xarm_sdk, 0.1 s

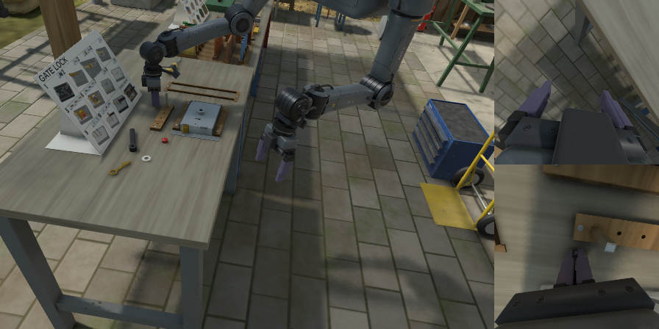R 561 -368 19, 0 0 -100, 36 93 0, 8. L 440 253 108, 18 0 -98, 0 -100 0, 94. Base. Camera 970 837 761, -46 -61 -64, -84 54 10
right.set_servo_cartesian([560.7, -368.2, 18.6, 179.8, 0.0, 158.6])
right.set_gripper_position(73)
left.set_servo_cartesian([440.4, 252.8, 107.8, 179.9, -10.1, 0.0])
left.set_gripper_position(850)
base.move(0.0, 0.0, 0.0)

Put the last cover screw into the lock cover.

right.set_servo_cartesian([562.4, -370.5, 19.2, 180.1, 0.4, 141.6])
right.set_gripper_position(2)
left.set_servo_cartesian([440.4, 252.7, 107.8, 179.9, -10.1, 0.0])
base.move(0.1, 0.2, 0.0)
